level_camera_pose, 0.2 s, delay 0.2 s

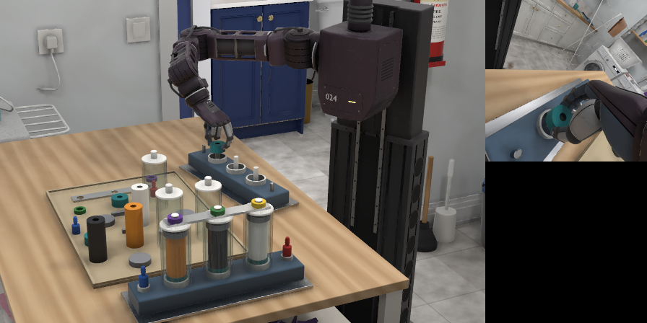R -58 757 1952, 0 100 0, 84 0 -54, 32, tips 13 16 105, 20 61 105, 5 61 105, -9 35 47, -18 35 43. Base. Camera 847, 0 38 92, 100 -1 0
R486689738500600500584500446032t500500500i500500500m500500500r500500500l500500500 B500500500

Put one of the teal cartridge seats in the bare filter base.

R485692738500600500584500446017t501516497i499492498m500492498
